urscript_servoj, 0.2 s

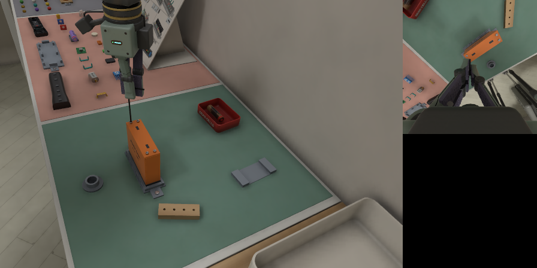R joints -65 101 69 113 72 104 165, 646 52 194, 2 -1 -100, -59 -81 -1, 2. Torso joints 599. Base. Camera 499 -463 551, 40 63 -66, 88 -47 9
servoj([-1.1390, 1.7655, 1.2006, 1.9668, 1.2502, 1.8099, 2.8712])
rq_move(251)
set_torso([0.599])
set_base([0.000, 0.000, 0.0000])

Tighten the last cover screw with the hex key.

servoj([-1.1402, 1.7724, 1.2008, 1.9649, 1.2449, 1.8076, 2.8329])
rq_move(255)
